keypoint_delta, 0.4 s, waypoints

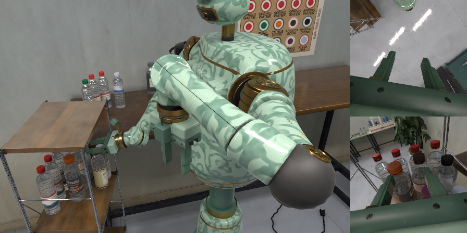R -374 682 1021, -97 22 2, 1 -1 100, 55. L -9 410 541, 1 100 0, 68 -1 -73, 50. Base. Camera 1839, -1 47 88, 100 3 0

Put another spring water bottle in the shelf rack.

R604467617496492504499492504 L500500500500500500500500500 B500500500
